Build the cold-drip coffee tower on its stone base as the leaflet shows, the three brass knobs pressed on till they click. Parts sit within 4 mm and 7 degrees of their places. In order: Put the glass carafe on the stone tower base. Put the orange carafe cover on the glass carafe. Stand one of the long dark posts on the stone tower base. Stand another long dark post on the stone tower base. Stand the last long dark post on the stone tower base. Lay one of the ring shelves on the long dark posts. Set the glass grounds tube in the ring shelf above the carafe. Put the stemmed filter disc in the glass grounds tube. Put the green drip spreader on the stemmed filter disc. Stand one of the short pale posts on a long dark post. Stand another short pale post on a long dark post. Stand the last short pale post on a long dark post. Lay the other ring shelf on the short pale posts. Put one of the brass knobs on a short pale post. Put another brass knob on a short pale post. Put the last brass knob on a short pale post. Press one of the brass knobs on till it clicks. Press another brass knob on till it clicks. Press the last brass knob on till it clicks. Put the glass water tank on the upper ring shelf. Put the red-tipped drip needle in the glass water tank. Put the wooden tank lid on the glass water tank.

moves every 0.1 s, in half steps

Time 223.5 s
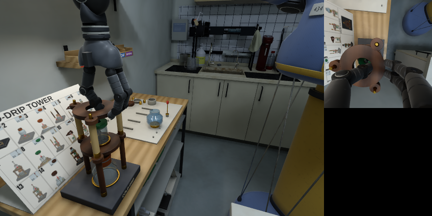C524 R461547358501600501594500467025t500476676i515523678m485523678e519428446

Rt500497500i500503500m500503500
Rt500496500i500504500m500504500
Rt500493500i500507500m500507500
hold
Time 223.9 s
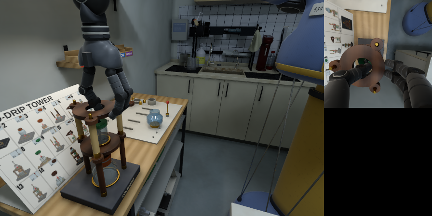C524 R461547358501600501594499467034t500471676i515528678m485528678e519428446

hold
hold
R504496498
R504488498
